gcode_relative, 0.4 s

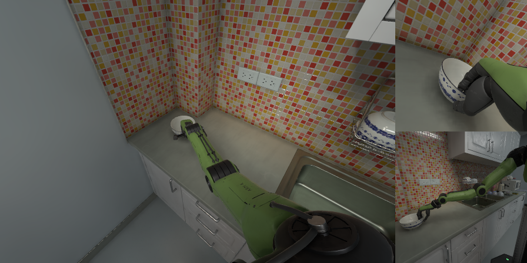R 756 -298 55, 31 -4 -95, 91 -26 31, 12, tips 15 32 124, 21 58 125, 4 60 125, -12 60 122. Base. Head -29 43. Camera 123 -40 702, 64 -35 -68, -48 -88 0

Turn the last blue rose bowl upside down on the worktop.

G91 G1 X0.0 Y0.0 Z0.0 A0.0 B0.0 C0.0 S0.2
M100 (thumb) 0.1 6.1 0.1
M100 (index) 0.1 -0.5 0.0
M100 (middle) 0.0 -4.9 0.1
M100 (ring) -0.1 0.9 -0.2
